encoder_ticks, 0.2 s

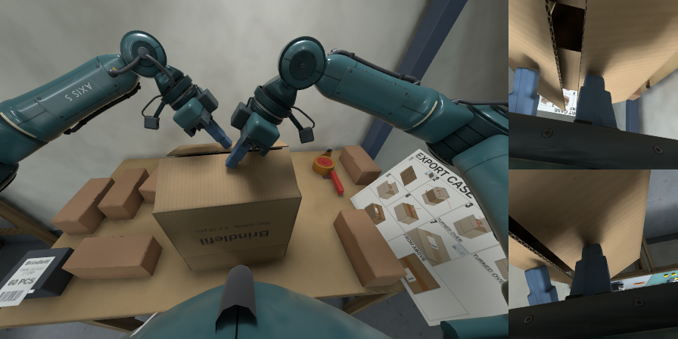R joints 93 30 -72 108 105 -75 -11, 396 21 378, 0 54 -84, -100 -1 0, 0. L joints 90 35 -69 96 -73 80 154, 467 37 381, 1 -55 -83, 100 1 1, 0. Torso joints 483. Base. Head -4 41. Camera 113 -6 599, 75 -5 -66, -7 -100 0
3107,2393,1227,3279,3242,1193,1927,0,3077,2443,1259,3141,1221,2963,3801,0,483,0,0,2048,2002,2515

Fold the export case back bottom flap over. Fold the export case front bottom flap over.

3153,2403,1250,3281,3291,1164,1940,1,3115,2433,1277,3090,1250,3008,3784,0,484,0,0,2048,2002,2515
